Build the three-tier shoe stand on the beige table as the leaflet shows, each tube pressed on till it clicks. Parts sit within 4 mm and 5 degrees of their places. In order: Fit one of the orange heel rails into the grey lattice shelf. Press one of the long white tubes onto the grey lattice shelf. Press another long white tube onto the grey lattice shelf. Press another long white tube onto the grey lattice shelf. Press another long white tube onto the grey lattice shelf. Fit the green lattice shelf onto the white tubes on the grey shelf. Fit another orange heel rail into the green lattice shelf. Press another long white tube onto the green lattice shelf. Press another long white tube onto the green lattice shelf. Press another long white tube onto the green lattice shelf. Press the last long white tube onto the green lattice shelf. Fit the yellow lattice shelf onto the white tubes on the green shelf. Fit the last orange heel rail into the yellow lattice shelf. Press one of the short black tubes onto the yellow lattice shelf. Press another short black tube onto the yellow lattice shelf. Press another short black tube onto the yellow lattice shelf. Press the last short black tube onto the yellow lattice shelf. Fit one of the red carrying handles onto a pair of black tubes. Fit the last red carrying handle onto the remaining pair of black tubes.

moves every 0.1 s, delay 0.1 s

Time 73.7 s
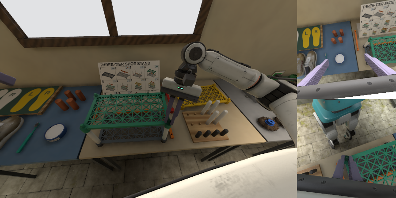C547 R521594303482592465408497539014e601555303 L384544304496591542600500509128e375501204 E485547

R500499500500500502500e501499499
hold
hold
R500499500500500502500
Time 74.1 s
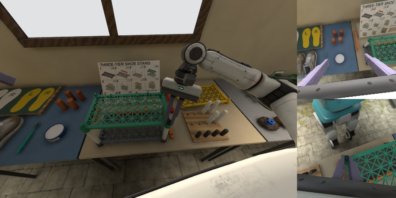C547 R521594303482592464408497539014e601554303 L384544304496591542600500509128e375501204 E485547

R500500500
R500504501
R500508501500499501500
R500510501
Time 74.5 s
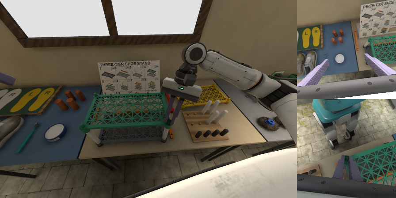C547 R521595303481591464408496539014e602555303 L384544304496591542600500509128e375501204 E485547

R499510501
R499510500
R500510500
R500506500
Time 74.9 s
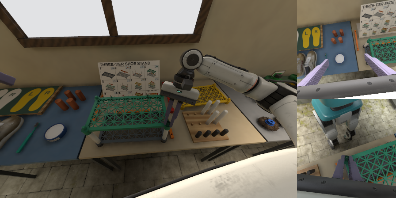C547 R521600303481591463408497538014e602557302 L384544304496591542600500509128e375501204 E485547

hold
hold
hold
R500500500499500501521
hold
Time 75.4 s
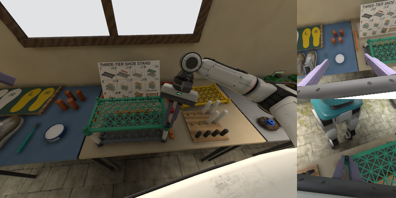C547 R521601303482591463408497538014e602557302 L384544304496591542600500509128e375501204 E485547

R500499500
hold
hold
hold
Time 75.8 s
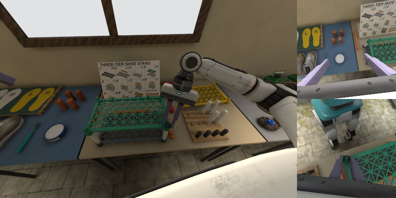C547 R521601303481591462408497538035e602557302 L384544304496591542600500509128e375501204 E485547

hold
hold
L499500500
L494501498500499500500
L486503494500497499500
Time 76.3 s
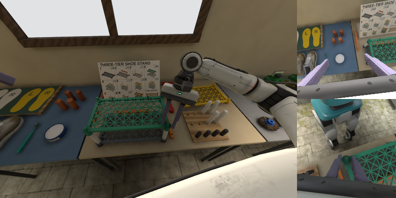C547 R521601303481591463408496538035e602557302 L384544304496591542600500510128e375501204 E485547

L478506490501495499500
L471509486501493499500
L465514483500492498500e493522484
L463521480500492497500e493526483
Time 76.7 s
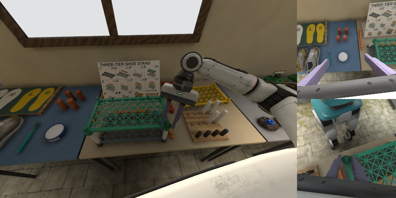C547 R521601303481591462408496538035e602557302 L371548298494590542598497520128e371510197 E485547

L464528479499492497500
L468536479498493496500
L474543482497494495500e494545491
L484549488497496494500
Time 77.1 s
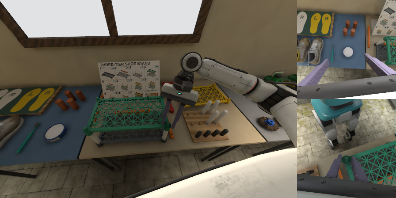C547 R521601303481591463408496538035e602557302 L358561290495591541595492529128e369523193 E485547

L495552495496498493500e498551504
L505554502495500493500e500550514
L517552512496503495500e503548520
R500501500 L526548519496506496500e505544528
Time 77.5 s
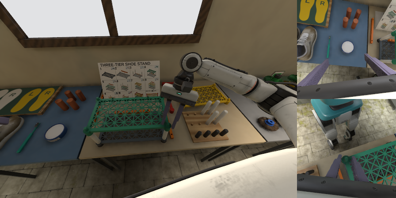C547 R521601303481591463408496538035e602557302 L358585289505593535594483531128e368546195 E485547

L533540525496508496500e508540534
L537531529497509498500e510535538
L539522532498508499500e512528539
L538514533499507500500e513521538
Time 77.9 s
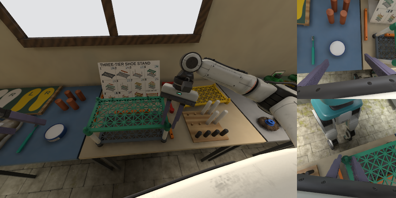C547 R521601303481591463408496538035e602558302 L375602302514595529596480519128e372566214 E485547

L535509531500507501500e513516535
L532505526500507502500
L527501522500506502500
L521499517501505502500
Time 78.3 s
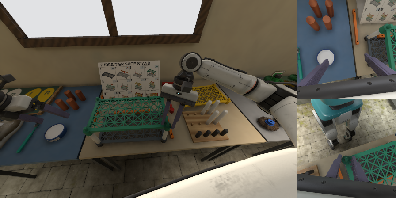C547 R521601303481591463408496538035e602558302 L389605315514595526598483509128e378571228 E485547

L515499511501503501500
L508499506
L502500502500501500500
hold
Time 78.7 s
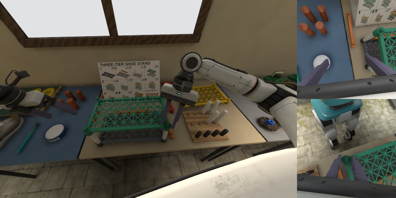C547 R521601303481591463408496538035e602558302 L393604318514595526599484506128e379572232 E485547

L500500500
hold
R501496500 L502499503500500500460
R505484501500501500500 L506497512500500500460
R513475504500504500500 L510498523500499500460
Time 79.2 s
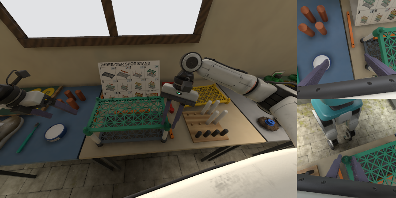C547 R521601303481591462408496538035e602557302 L393604318514595526599484505128e379572233 E485547

R528477509499509500500 L516505533
R539483513497514500500 L520514540501500501460
R545490515496516500500 L521519543501500501460
R547496515497516500500 L519523541501500500460
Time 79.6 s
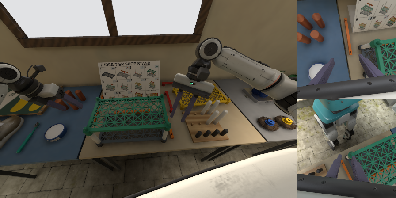C547 R535590308475590464415497553035e615550292 L401608334514596526599484506070e389572249 E485547

R547499515497516501500 L517528536501500500479
R546501515497516501500 L514533531
R544503515498515500500 L511537524
R539506513498513500500 L508539517
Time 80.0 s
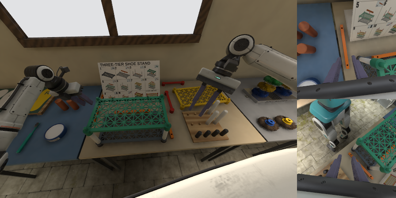C547 R556590314465588468431499572035e627544278 L408621350514596526599484506038e398573259 E485547

R530508510498510501500 L504536509
R521509507499507500500 L501528504
R510506503500504500500 L500515501
hold
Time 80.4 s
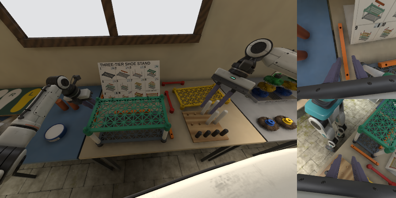C547 R567593318460587471441500581035e630541273 L409634353514595526599484506038e402576260 E485547

R500500500
hold
L499503500
L499511500
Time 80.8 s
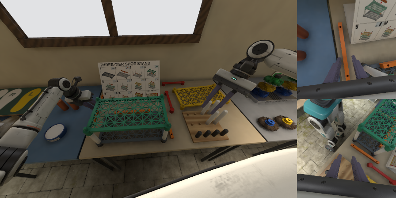C547 R568594319459587471442500582035e631541272 L409635353514595527599484506038e402576260 E485547

L499518500
L499519501
L499515501500499501500
L500508500
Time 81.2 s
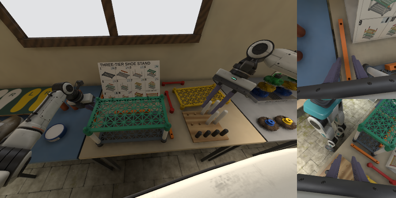C547 R568594319459587471442500582035e631541272 L409643353513595527599485506038e404578260 E485547

hold
L500500500
hold
L500500500500500500462
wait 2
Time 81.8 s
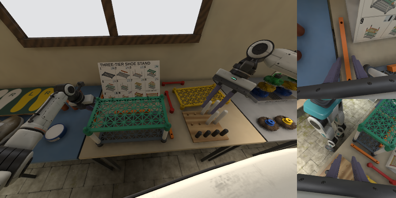C547 R568594319459587471442500582035e631541272 L409643353513595527599485507028e404578260 E485547

hold
hold
hold
L499495500
L496481501
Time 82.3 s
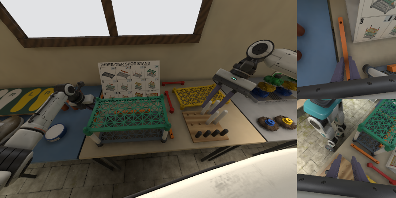C547 R568594319459587471442500582035e631541272 L409643353513596527599485507015e404578260 E485547

L493465504
L491454504500501500500
L490449505
L490448505500502500500
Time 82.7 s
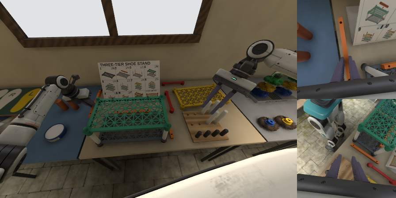C547 R568594319459587471442500582035e631541272 L406630354513595527599485506015e402574262 E485547

L491447505500503500500
L493447504500503500500
L495448504500504500500
L498448503500506501500
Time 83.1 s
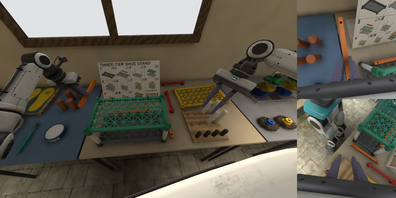C547 R568594319459587471442500582035e631541272 L402606357514595527599485502015e400562266 E485547

L501448503500509501500
L508451501500512501500
L514458499500515502500
L520473498500517502500
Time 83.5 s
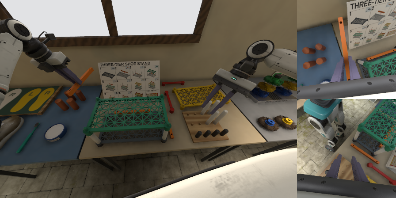C547 R568594319459587471442500582035e631541272 L404581357517596524598486486015e402545273 E485547

L525487496500518502500
L528499495501518502500
L529506494501518501500e502508500
L529509493500518501500
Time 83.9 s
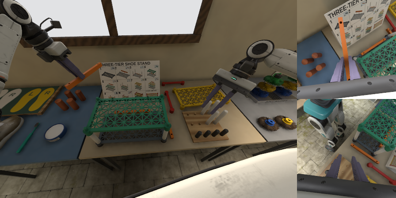C547 R568594319459587471442500582035e631541272 L415577356519596520591490459015e405545275 E485547

L529509493501518501500
L530509494501519501500
L530509494501519501500
L530509493501518501500
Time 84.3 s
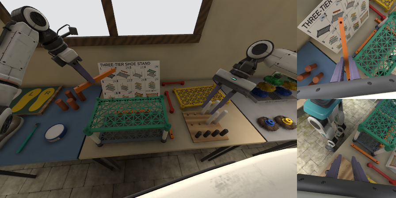C547 R568594319459587471442500582035e631541272 L427580353522596516578492438015e407548275 E485547

L529509493501518500500
L529508493501518500500
L529509493501518501500
L530509494502518501500e504500502
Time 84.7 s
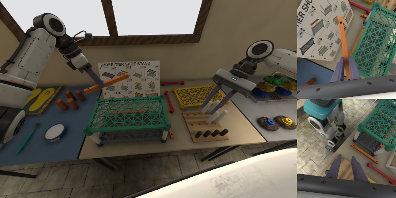C547 R568594319459587471442500582035e631541272 L442585350525596510555495417015e412552277 E485547

L529509494502518500500e503499502
L527508493501517500500e508502503
L528510493501517500500
L528511494502517500500
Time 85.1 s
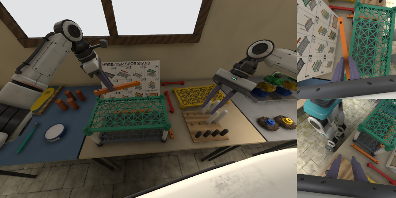C547 R568594319459587471442500582035e631541272 L454588347526596505530497405015e415552278 E485547

L525512495502515500500
L519512496501512500500
L513512497501508500500
L507507498501504500500
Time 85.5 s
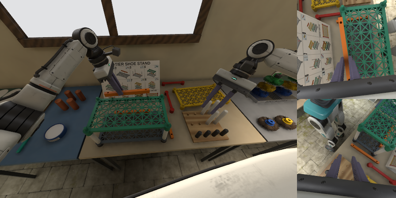C547 R568594319459587471442500582035e631541272 L464593345526596502511499401015e418554279 E485547

hold
hold
hold
hold
L499502501
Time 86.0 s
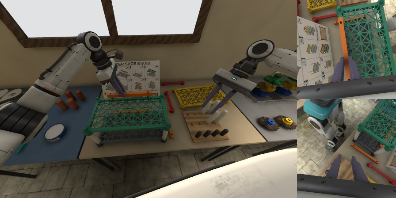C547 R568594319459587471442500582035e631541272 L465595345526596502507500400015e419556279 E485547

L499505501
L500508501
L500509500
L500509500
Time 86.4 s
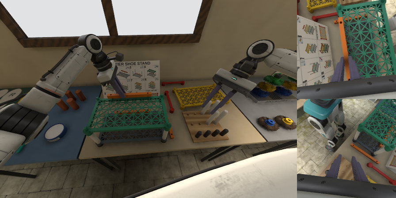C547 R568594319459587471442500582035e631541272 L465598345526596502507500400015e419557279 E485547

L500508500
L500505500
hold
hold
L500501500500500500523
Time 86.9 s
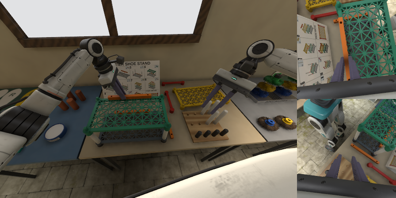C547 R568594319459587471442500582035e631541272 L465600345526596502507500400015e419558278 E485547

L499500500
hold
hold
hold
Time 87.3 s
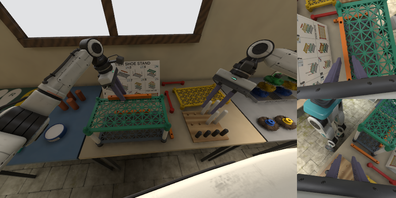C547 R568594319459587471442500582035e631541272 L465600345526596502507500400038e419558278 E485547

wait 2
R508497503499501501504 L495488499
R518497506498503503500 L488477496
R528505510496505505500 L475477491e478488495
R534516512495506506500 L462484485e462485487
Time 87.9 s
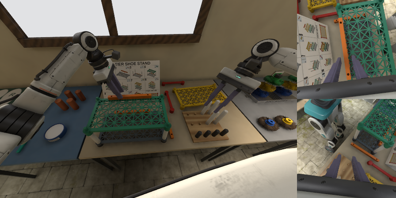C547 R575594321454584470446500584039e631540271 L459593343526597502507500400038e414555277 E485547

R534522513496506507500 L455490483e458486483
R531523512497505506500 L453494482e460487480
R524522509498503504500 L453497482e465493478
R515518506499502502500 L453500483e470498477
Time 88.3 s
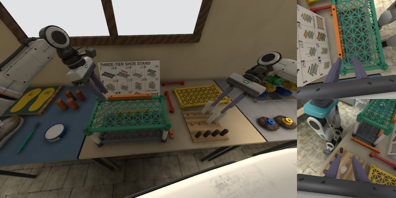C547 R587602326445578470452500588039e631542272 L441589336526597502507501400038e400551270 E485547

R507511502 L453502482
L453502482499500500500
R500500500 L454503483
L455504484
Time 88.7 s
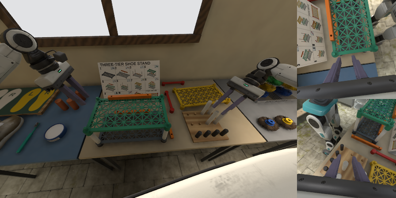C547 R590606327443577470453500588039e630544273 L418590327527596502507500400038e385551257 E485547

L456504484
L459506485
L468508488
L477509491
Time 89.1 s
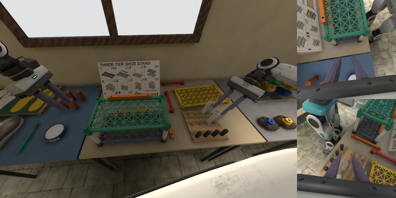C547 R590606327444577470453500588039e630544273 L401593321527596502507500400038e379551248 E485547

L488506496
hold
L500500500
hold
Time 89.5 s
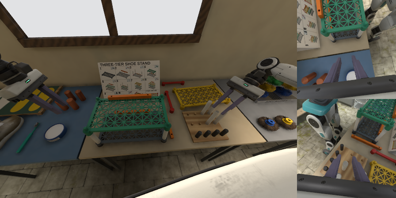C547 R590606327444577470453500588039e630544273 L398594319526596502507500400038e378551246 E485547

R500502500
R500509500
R500518500
R500523500500501501500
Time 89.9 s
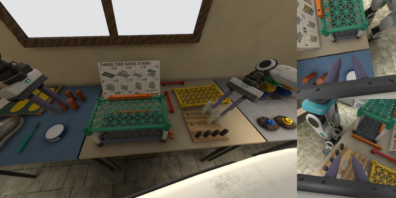C547 R590610327444577470453500588039e629545274 L397594319526596502507500400038e378551246 E485547

R500524500
R500521500
R500517500e498503503
R501510500e499500502
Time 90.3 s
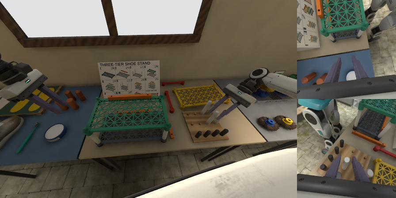C547 R590620327443576470454500589039e628548275 L397594319526596502507500400038e378551246 E485547

R500503501e499501503 L500500500
Re500499500
hold
hold
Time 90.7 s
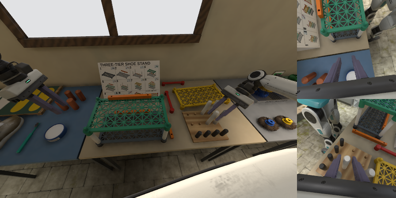C547 R590620327443576470454500589039e628548275 L397595319526596502507500400038e378551246 E485547

R500500500500500500460
hold
hold
hold
hold
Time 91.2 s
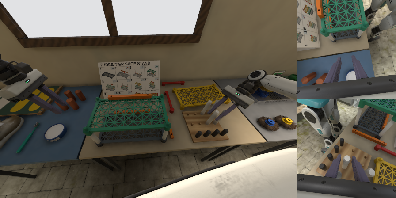C547 R590620327443577470454500589021e628548275 L397594319526596502507500400038e378551247 E485547

hold
R500497500
R500485500
R499471500
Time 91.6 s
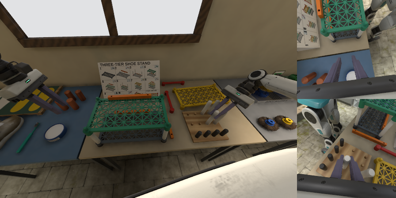C547 R590618327443577470454500589020e629547275 L397594319526596502507500400038e378551246 E485547

R494459500500501500500
R488452501
R480453502499502500500
R471458503499503501500
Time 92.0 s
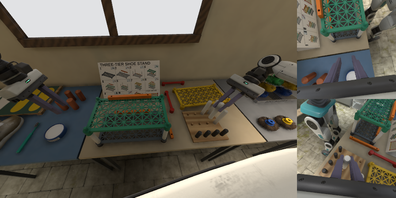C547 R586601328443577471455500589020e630543272 L397594319526596502507500400038e378551247 E485547

R463464503499504501500
R458469504500505501500
R454475505500506501500
R451481506500506501500
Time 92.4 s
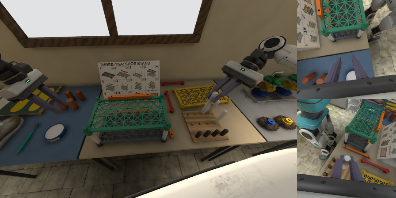C547 R567584329441577476462500593020e629542275 L397594319526597502507500400038e378551247 E485547

R449486506500506501500
R449488506500506500500
R449489505500506500500e488505519
R449490505500506501500e485504522
